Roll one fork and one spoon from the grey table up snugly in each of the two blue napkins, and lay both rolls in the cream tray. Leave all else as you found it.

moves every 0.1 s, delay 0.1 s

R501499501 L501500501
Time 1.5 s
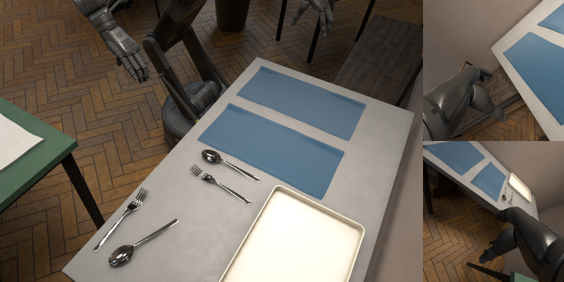C550 R443658460500600500582500443096t515488623i521606624m504606625r487607622l472604602e409633543 L590650512500600500418500557096t515512623i521394624m504394625r487393622l472396602e594614601

Rm500498500
Ri498500500m500481499r500489501l500498501
Ri496500500m500456485r500458494l502476507
R501499500i495500500m502444462r502436467l506446496 L501499500
Rm502458456r503448447l507438468
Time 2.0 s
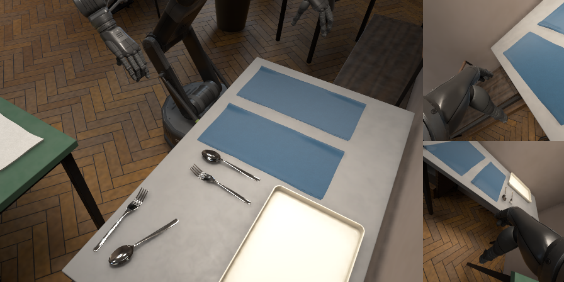C550 R443658460500600500582500443081t515488623i518606624m504562610r488564615l474578609e409633543 L590650512500600500418500557096t515512623i521394624m504394625r487393622l472396602e594614601

Ri498500500m502481468r502475456l504461454
Rl502488462
Rm500499493
Rm500500495r500501495l501500494
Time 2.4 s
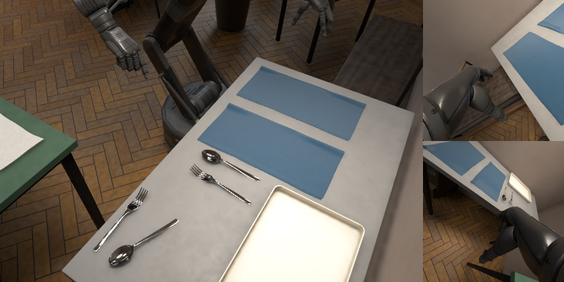C550 R443658460500600500582500443072t515488623i516605624m506543578r490539571l479539562e409633543 L590650512500600500418500557096t515512623i521394624m504394625r487393622l472396602e594614601

Rr500500498l500500498 B500498500
Rr500500498 B501493501
Rr500500498 B502486502
Rr500500498 B503479503
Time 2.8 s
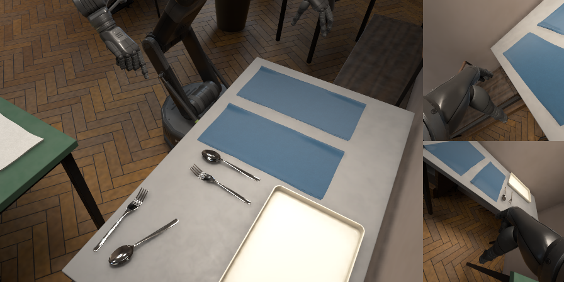C550 R443657459500600500582500443072t515488623i516605624m506544574r490539568l479539560e409633542 L590650511500600500418500557096t515512623i521394624m504394625r487393622l472396602e594614600

Rr500501499 B504472504
Rr500501499 B505465505
B506460506
B507455507
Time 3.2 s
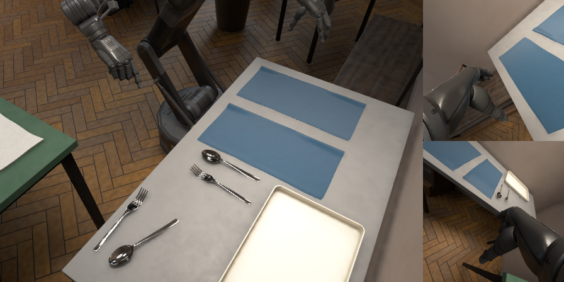C550 R438658444500600500583500445072t515488623i516605624m506544574r490540566l478539560e403633526 L584650498500600500417500555096t515512623i521394624m504394625r487393622l472396602e587614587

B508450508
B508447508
B509444508
B509441508
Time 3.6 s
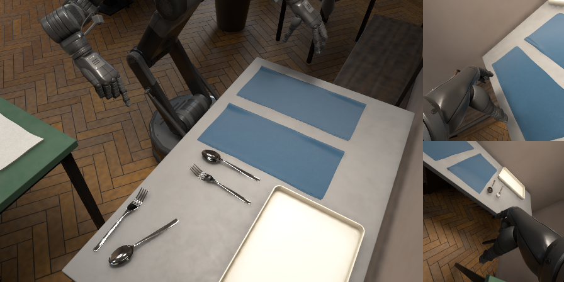C550 R433658426500600500584500446072t515488623i516605624m506544574r490540566l478539560e397633510 L578650483500600500416500554096t515512623i521394624m504394625r487393622l472396602e580614574

B509439509
B509440509
B509440509
B509442508
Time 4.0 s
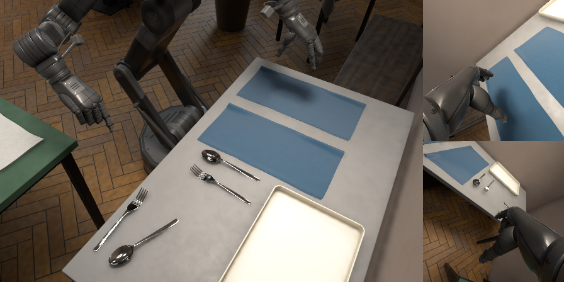C550 R426658401500600500586500448072t515488623i516605624m506544574r490540566l478539560e388633485 L570650461500600500414500552096t515512623i521394624m504394625r487393622l472396602e570614554

B508444508
B508448508
B507451508
B507455507
